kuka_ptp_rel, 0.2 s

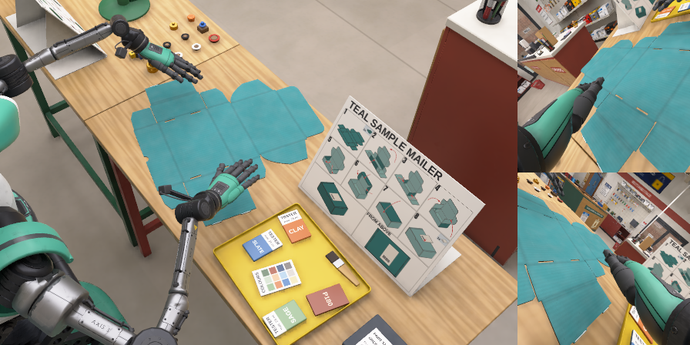R joints 60 64 -55 118 43 -45 38, 580 -178 872, 31 13 -94, 88 34 33, 28, tips 56 104 74, 26 141 101, 4 153 102, -18 145 97, -39 121 88. L joints 83 46 -58 66 93 -67 -25, 665 261 898, -5 -12 -99, -78 63 -4, 28, tips 55 -104 75, 27 -140 101, 5 -153 102, -18 -145 97, -40 -121 88. Torso joints 180. Base. Camera 126 -884 2048, 38 48 -79, 79 -61 0

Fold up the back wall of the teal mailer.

R: PTP_REL {A1 -0.21, A2 -0.03, A3 -0.09, A4 -0.07, A5 -0.20, A6 0.17, A7 0.08}
R: GRIP(28.2)
L: PTP_REL {A1 3.52, A2 -0.13, A3 -4.89, A4 -2.04, A5 -0.06, A6 1.54, A7 -1.24}
L: GRIP(27.9)
SET_torso({t1 1.3})
